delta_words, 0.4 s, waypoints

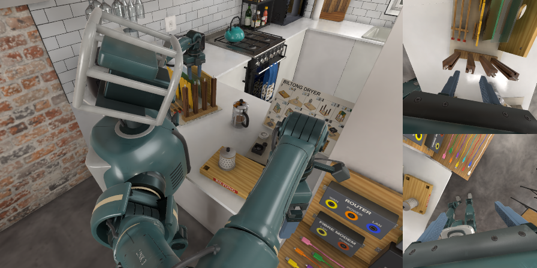R 162 461 296, 0 100 0, 4 0 -100, 110. L -40 618 1220, 0 100 0, 86 0 50, 46. Base. Camera 899, 0 65 76, 100 0 0

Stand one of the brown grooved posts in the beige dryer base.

L right 1 down 90 away 1 tipaway 0 B500500500
